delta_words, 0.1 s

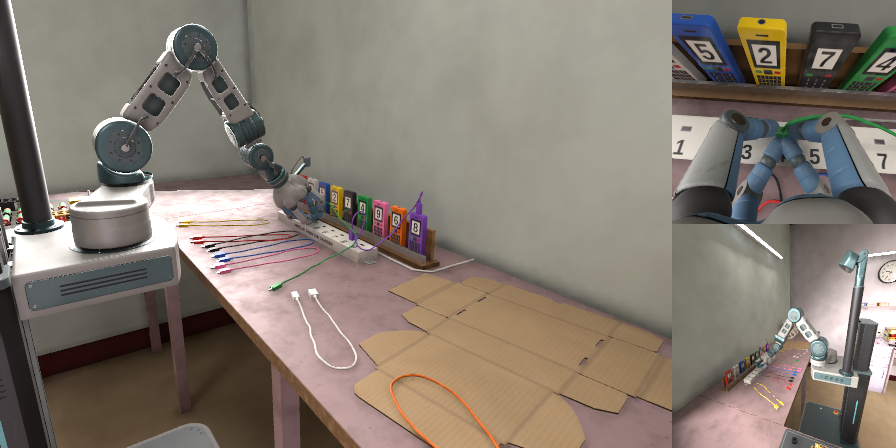R -64 365 1246, 54 75 39, 1 46 -89, 8, tips 0 -21 155, 17 0 155, 0 6 151, -10 0 153. Base. Camera 416, 0 30 95, 100 -1 0

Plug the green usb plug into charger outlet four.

R left 1 down 11 away 1 tipnear 1 tipleft 1 close 8t500533477i455500459m500464464r540500462 B500500500
